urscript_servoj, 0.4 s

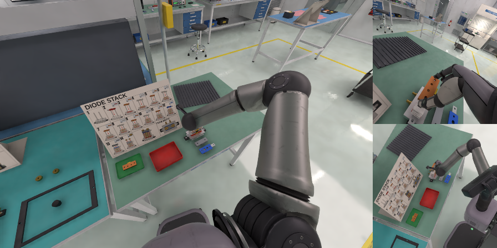R joints 121 36 32 114 56 70 -6, 528 -213 133, 46 10 -88, 20 -98 0, 42, tips 13 2 105, 12 76 107, 6 38 53, -9 36 48. Torso joints 807. Base. Head -18 52. Camera 123 -25 673, 58 -19 -79, -31 -95 0
servoj([2.1074, 0.6271, 0.5640, 1.9864, 0.9750, 1.2304, -0.1098])
rq_move(121)
set_thumb([0.013, 0.002, 0.105])
set_index([0.012, 0.076, 0.107])
set_middle([0.006, 0.038, 0.053])
set_ring([-0.009, 0.036, 0.048])
set_torso([0.807])
set_base([0.000, 0.000, 0.0000])
set_head([-0.3146, 0.9080])

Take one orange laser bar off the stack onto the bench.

servoj([2.1328, 0.6357, 0.5650, 1.9971, 0.9914, 1.2349, -0.1277])
rq_move(168)
set_thumb([0.014, 0.020, 0.105])
set_index([0.013, 0.066, 0.108])
set_base([0.000, 0.000, -0.0002])
set_head([-0.3142, 0.9053])
